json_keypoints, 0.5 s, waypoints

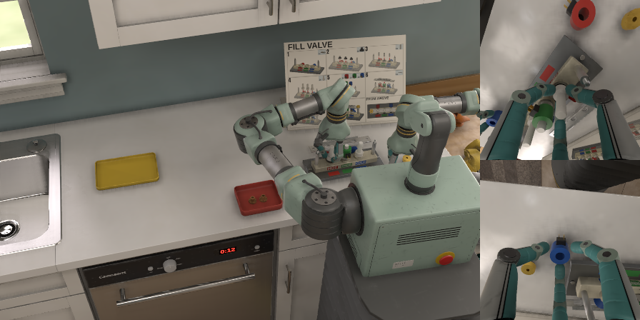R 399 -145 31, 0 0 -100, 36 93 0, 40, tips 0 -28 146, 24 14 147, -24 14 146. L 457 58 67, -1 0 -100, 32 95 0, 20, tips 0 18 146, 15 -8 147, -16 -9 146. Base. Camera -814 535 1312, 72 -10 -69, -16 -99 -2
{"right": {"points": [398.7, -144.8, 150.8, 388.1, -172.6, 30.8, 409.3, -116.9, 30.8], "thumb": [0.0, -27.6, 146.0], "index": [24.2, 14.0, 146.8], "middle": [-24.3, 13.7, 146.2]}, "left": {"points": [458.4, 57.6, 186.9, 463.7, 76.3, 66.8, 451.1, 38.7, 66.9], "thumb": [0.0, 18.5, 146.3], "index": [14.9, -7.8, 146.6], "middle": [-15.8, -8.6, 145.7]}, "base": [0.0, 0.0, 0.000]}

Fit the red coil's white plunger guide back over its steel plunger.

{"right": {"points": [398.7, -144.8, 150.9, 388.0, -172.5, 30.8, 409.3, -116.8, 30.9], "thumb": [0.0, -27.7, 146.0], "index": [24.2, 13.5, 146.9], "middle": [-24.1, 13.2, 146.1]}, "left": {"points": [458.4, 56.9, 180.3, 461.4, 68.2, 60.3, 453.8, 45.4, 60.3], "thumb": [0.0, 11.9, 143.4], "index": [8.4, -2.3, 143.4], "middle": [-10.4, -4.3, 142.8]}, "base": [0.1, 0.1, 0.000]}
